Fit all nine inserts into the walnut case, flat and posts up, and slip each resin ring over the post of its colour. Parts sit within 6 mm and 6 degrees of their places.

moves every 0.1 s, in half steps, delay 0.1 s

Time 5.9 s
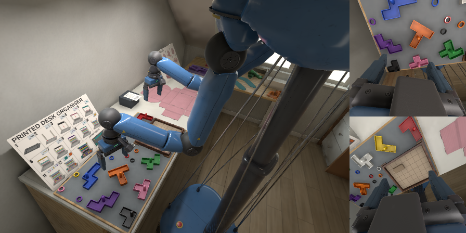C537 R485650484500600500568500573094e560613468 L455666376500600500568500573094e532631377

hold
R502500506
R507502518
R514504539
R521506563
R530506583
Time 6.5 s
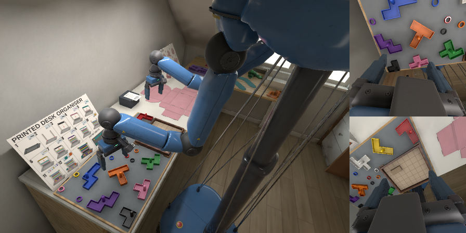C537 R488651492500600500568500573094e562614471 L455666376500600500568500573094e532631377

R539508592
R545510594
R549510592
R552510588
R556510585
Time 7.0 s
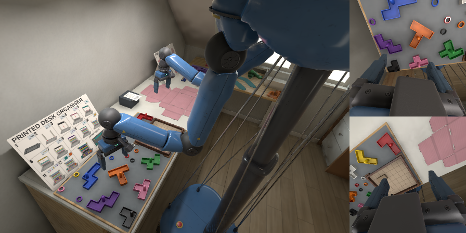C537 R500654517500600499568501573094e568616481 L455666376500600500568500573094e532631377

R560508583
R564508581
R568510579
R572510575
R576510570
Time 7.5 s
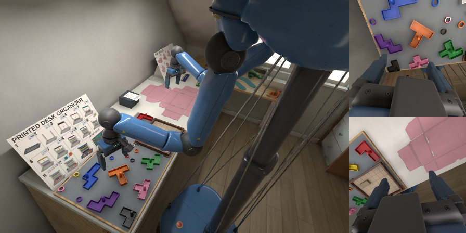C537 R518657539500600499568501573094e576617488 L455666376500600500568500573094e532631377

R579510566
R581508562
R583508560
R579508552
R568508541
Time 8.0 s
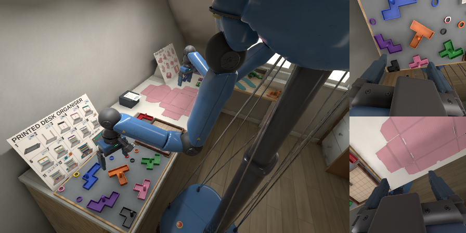C537 R540659556499600499568501573094e586619494 L455666376500600500568500573094e532631377

R552506529
R533502518
R518500509
R510500504
hold
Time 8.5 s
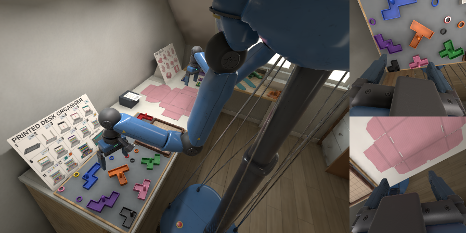C537 R549660561500600500568501573094e590619495 L455666376500600500568500573094e532631377

R502500500
hold
R500500500
hold
B502497505
B506490518
B511480535
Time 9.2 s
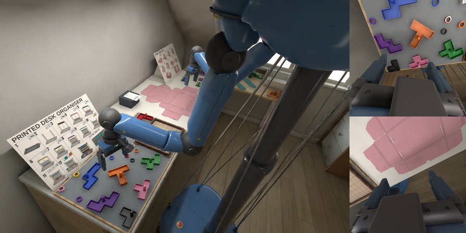C537 R546660562500600500566500575094e588619497 L456666374500600500566500575094e533631378

B517471550
B521466560
B522464564
B521465563
B519469556
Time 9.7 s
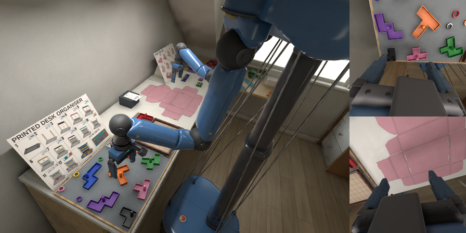C537 R515661570500600499548501588094e571619514 L469666368500600500548500588094e543631387

B515476545
B510485529
B504495512
hold
hold
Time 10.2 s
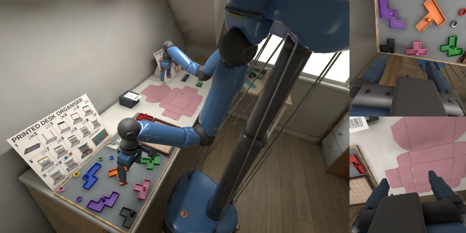C537 R501661570500600499540500592094e561619520 L474666364500600500540500592094e546631390

hold
hold
hold
hold
hold
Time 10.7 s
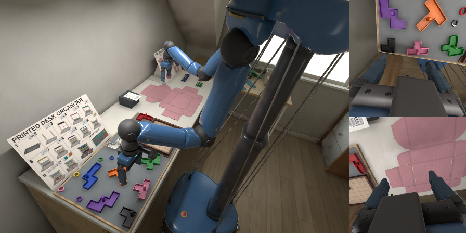C537 R501660570500600500540500592094e562619520 L475666364500600500540500592094e546631390

hold
hold
hold
R500508500e500508500 L500508500e500508500
R499524502e500522500 L499522502e500522500
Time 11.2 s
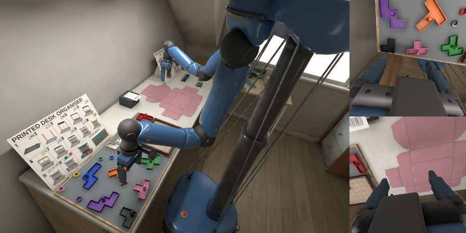C537 R501661570500600500540500592094e562620520 L475667364500600500540500592094e546631390

R500538500e500536500 L499536502e500536500
R500548500e502542499 L500548500e502542501
R500550500e502542499 L501550498e504542501
R500542500e500540500 L501542498e502540501
R500538500e500540500 L502538501e500540500
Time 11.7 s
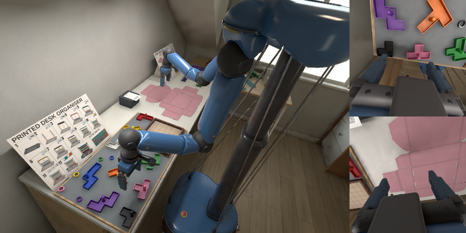C537 R501673570500600500540500592094e562631520 L474679364500600500540500592094e547642391

R502538501e500542500 L502540501e500540500
R502540501e500542500 L500540500e500540500
R500540500e500540500 L500540500e500540500
R500536500e500540500 L500534500e498540499
R501524498e498538501 L500524500e496538499
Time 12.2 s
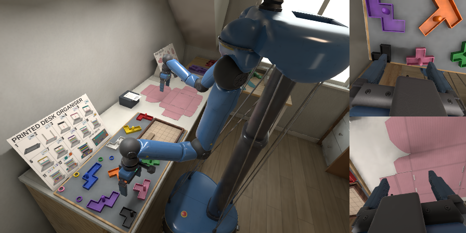C537 R501684570500600500540500592094e562642520 L475690364500600500540500592094e547653391

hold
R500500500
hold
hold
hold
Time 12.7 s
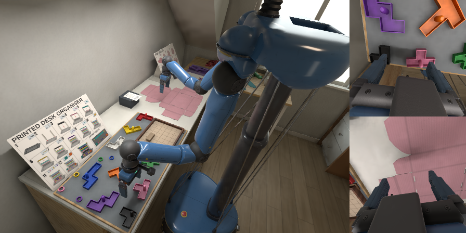C537 R501685570500600500540500592094e562644520 L475691364500600500540500592094e546656390

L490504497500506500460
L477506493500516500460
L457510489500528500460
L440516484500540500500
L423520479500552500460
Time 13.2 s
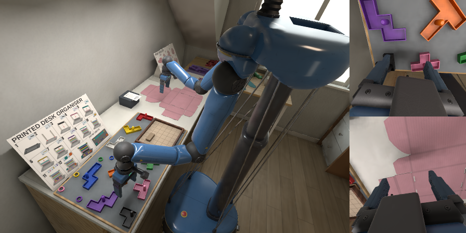C537 R502685570500600500540500592094e562644520 L466693362500600500557500582066e539655388

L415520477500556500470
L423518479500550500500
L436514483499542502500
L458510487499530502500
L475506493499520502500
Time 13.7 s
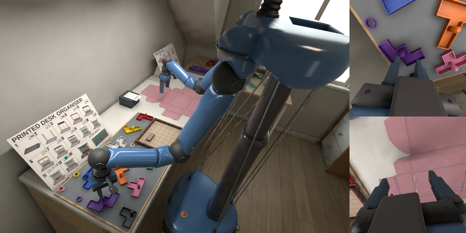C537 R501685570500600500540500592094e562644520 L447698357501600500586499550036e522650382

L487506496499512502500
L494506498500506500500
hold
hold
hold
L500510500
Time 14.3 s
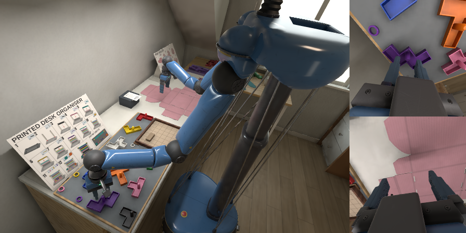C537 R501685570500600500540500592094e562644520 L445699356500600500589500545036e520649382

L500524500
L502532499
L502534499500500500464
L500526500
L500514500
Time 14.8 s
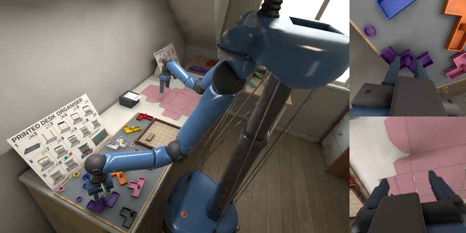C537 R501685570500600500540500592094e562644520 L445707356501600500589500545036e521649382

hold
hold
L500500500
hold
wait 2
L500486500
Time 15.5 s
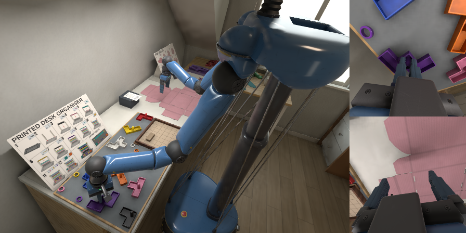C537 R501685570500600500540500592094e562644520 L445708356500600500589500545013e521649382

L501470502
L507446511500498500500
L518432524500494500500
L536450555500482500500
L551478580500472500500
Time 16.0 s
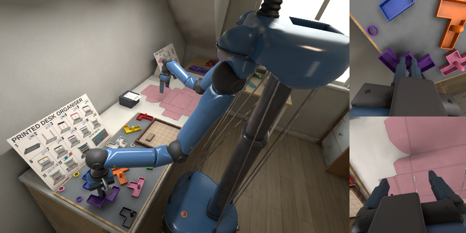C537 R501685570500600500540500592094e562644520 L448696360500600500587501549013e525651385

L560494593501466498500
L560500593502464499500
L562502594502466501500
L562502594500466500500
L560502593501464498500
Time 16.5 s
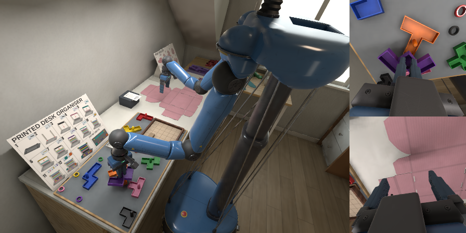C537 R501685570500600500540500592094e562644520 L464694385499600499568501573013e543655392

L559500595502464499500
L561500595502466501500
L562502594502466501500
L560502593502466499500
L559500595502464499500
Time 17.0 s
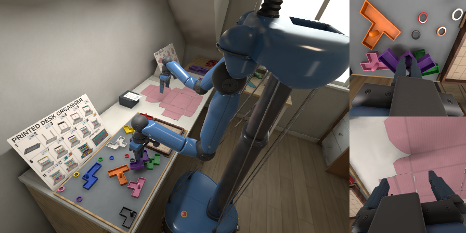C537 R501685570500600500540500592094e562644520 L480694411499600499541501591013e556656392

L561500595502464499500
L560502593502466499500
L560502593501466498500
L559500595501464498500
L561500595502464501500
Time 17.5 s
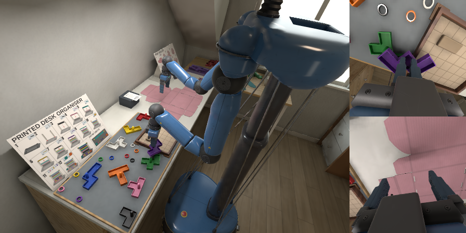C537 R501685570500600500540500592094e562644520 L497694436500600499509501600013e558656390

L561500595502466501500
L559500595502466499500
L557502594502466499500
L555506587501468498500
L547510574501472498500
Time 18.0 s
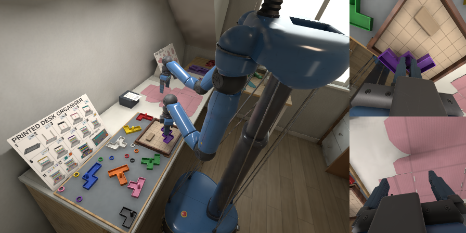C537 R501685570500600500540500592094e562644520 L513694461499600500477500597013e552656396

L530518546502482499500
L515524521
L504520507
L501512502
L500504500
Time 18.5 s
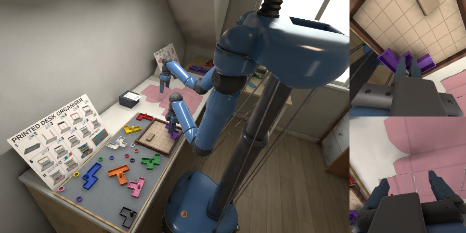C537 R501685570500600500540500592094e562644520 L518699470500600500467500594013e551656399

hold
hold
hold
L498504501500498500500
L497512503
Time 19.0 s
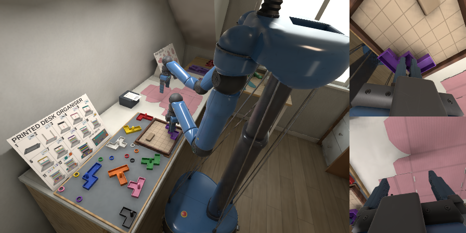C537 R501685570500600500540500592094e562644520 L518700470500600500467500594013e551656399

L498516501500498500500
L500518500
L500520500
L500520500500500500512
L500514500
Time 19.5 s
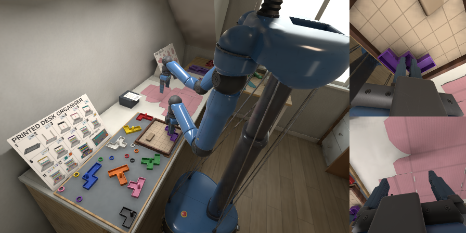C537 R501685570500600500540500592094e562644520 L518705471500600500465500594013e551656398

L501508498
L500502500
hold
hold
hold
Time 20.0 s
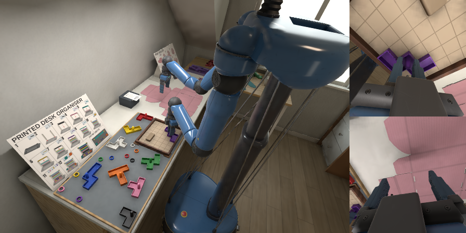C537 R501685570500600500540500592094e562644520 L518706471500600500465500594025e551656398

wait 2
L500476500
L499458496500500500511
L484462476
L466478454
L451490433500502500500
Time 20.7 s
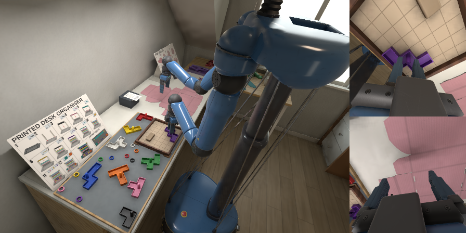C537 R501685570500600500540500592094e562644520 L515699467500600500465500594025e552656396

L442498420
L438500415498502501500
L436500414498502501500
L436500414
L438500415499502502500
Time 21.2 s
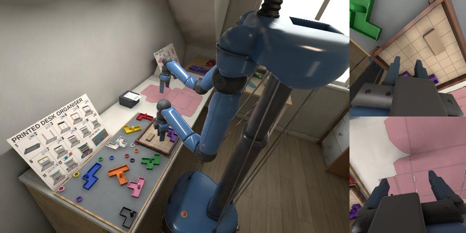C537 R501685570500600500540500592094e562644520 L499699445501600500467500594036e556656391

L436500414
L436500414498502501500
L435500416
L435500416500502500500
L436500414500502500500
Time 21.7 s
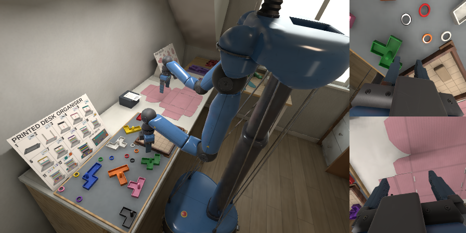C537 R501685570500600500540500592094e562644520 L482699422500600500468500595036e554656393

L434500414498502501500
L434500414498502501500
L435500416
L442500422498502501500
L449500433
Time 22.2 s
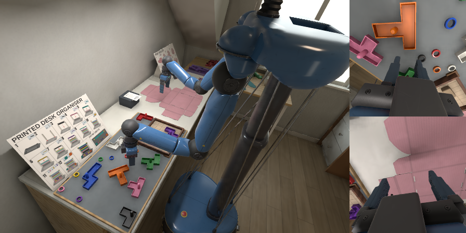C537 R501685570500600500540500592094e562644520 L464699398501600501470500595036e541655393

L460500451
L474500467
L488502484
L495504494500502500500
L499502498
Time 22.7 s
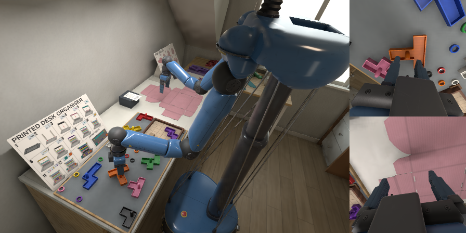C537 R501685570500600500540500592094e562644520 L457699388500600500471500596036e535654392

hold
hold
L500512500
L502524501
L502530501
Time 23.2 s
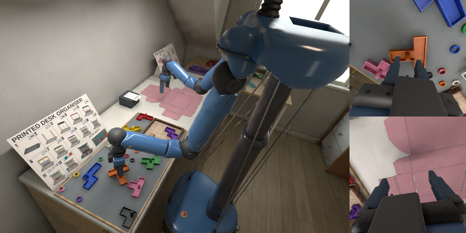C537 R501685570500600500540500592094e562644520 L457701388500600500471500596036e536654392

L502530501500500500464
L502524499
L500514500
L500506500
hold
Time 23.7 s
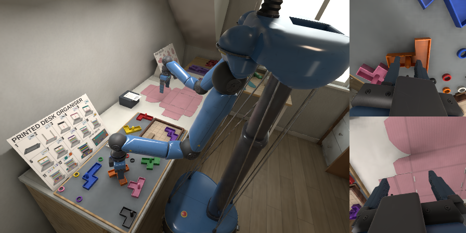C537 R501685570500600500540500592094e562644520 L457708388501600500471500596027e536654392

hold
hold
hold
hold
L500486500
L501470502
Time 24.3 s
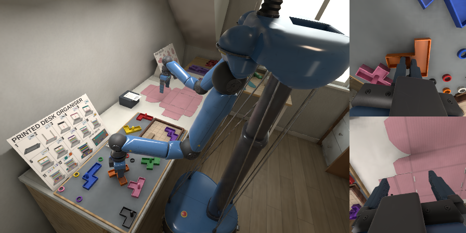C537 R501685570500600500540500592094e562644520 L457707388501600500471500596013e536654392

L505446510
L512432524500504500500
L528450554500514500500
L542478582500522500500
L549494594500526500500
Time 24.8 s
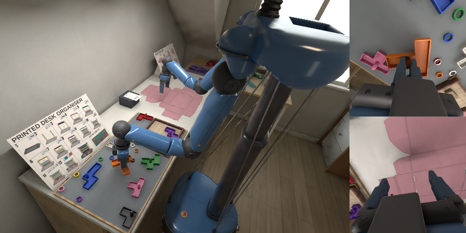C537 R501685570500600500540500592094e562644520 L462694400500600500480500598013e540655394

L551500596501528498500
L550502598502528499500
L548500598502528501500
L549500596502528501500
L549500596502528499500
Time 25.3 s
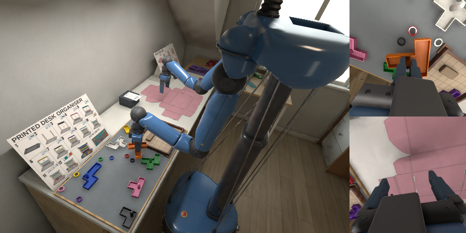C537 R501685570500600500540500592094e562644520 L476694426499600500507500600013e547656396

L550502598501528498500
L550502598501528498500
L548502598502528499500
L548500598502528501500
L550500598500528500500
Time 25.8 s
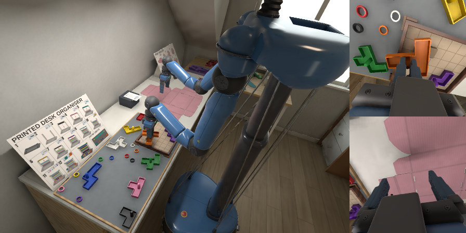C537 R501685570500600500540500592094e562644520 L489694453499600500533501594013e546655400

L550500598501528498500
L548500598502526499500
L548502598502526499500
L545506588501526498500
L537510573500522500500
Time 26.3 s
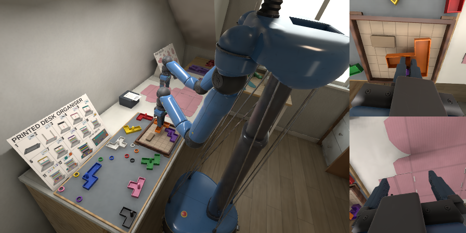C537 R501685570500600500540500592094e562644520 L503695478500600499555500583013e542653412

L522518546502512501500
L511522520
L503518505
L500510500500502500500
L500504500
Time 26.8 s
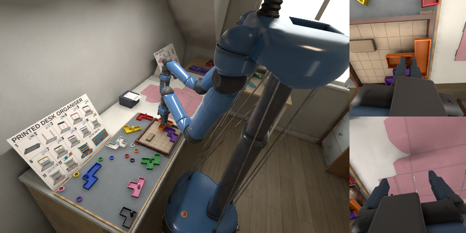C537 R501685570500600500540500592094e562644520 L506699485500600500560500580013e542653415

L500500500500500500500
L500500500
hold
hold
L501504498
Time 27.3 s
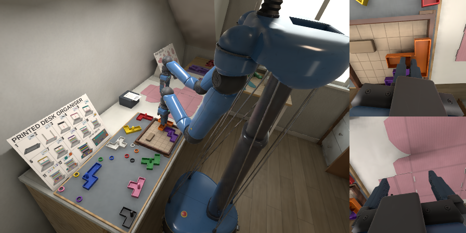C537 R501685570500600500540500592094e562644520 L506700485500600500560500580013e542653415

L501510498
L500516500
L500518500
L500520500
L500520500500500500512
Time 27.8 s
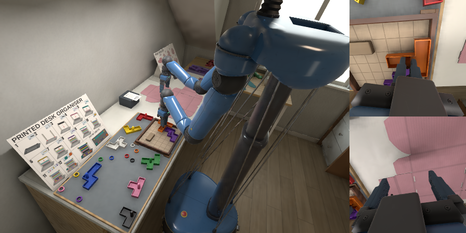C537 R501685570500600500540500592094e562644520 L506704485500600500560500580013e542653414

L502514499
L502506501
L500502500
hold
hold
hold
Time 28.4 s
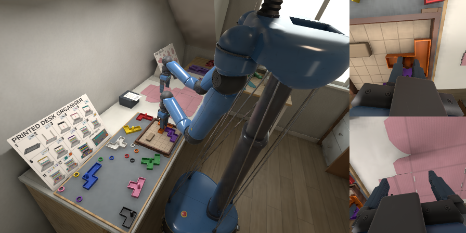C537 R501685570500600500540500592094e562644520 L506706485500600500560500580025e543653414

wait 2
L500478500
L497458497500500500511
L477462485
L455478470500498500500
L432490457
